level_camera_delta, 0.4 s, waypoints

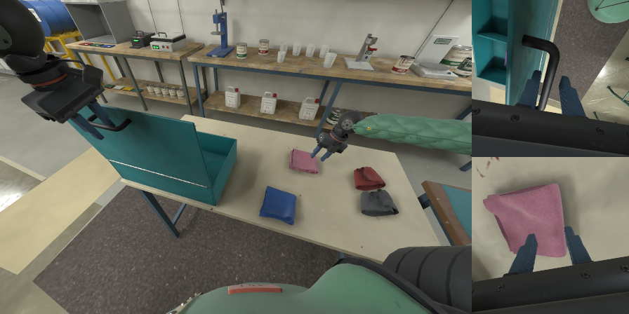R 392 567 545, -25 97 5, 95 25 -19, 42. L -324 242 327, 5 99 16, -30 16 -94, 29. Base. Head -12 46. Camera 628, 0 72 69, 100 0 0

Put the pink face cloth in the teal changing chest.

R501537506500505499500 L500500500 E500500
